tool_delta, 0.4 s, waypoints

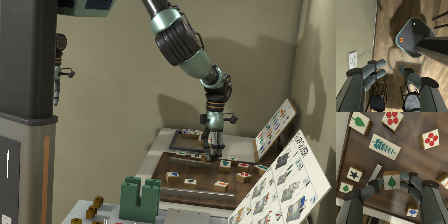R 181 492 1664, 0 100 0, 36 0 -93, 31, tips 0 -24 145, 12 24 146, -12 24 146. L -411 441 2004, -1 100 0, 1 0 -100, 25, tips 0 22 145, 12 -21 146, -12 -21 146. Base. Camera 560, 2 21 98, 100 -9 0

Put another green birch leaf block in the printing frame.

R518453490499500437485t500508497i500493498m500492498 L500499500500500498501t500500500i500500500m500500500 B501500500
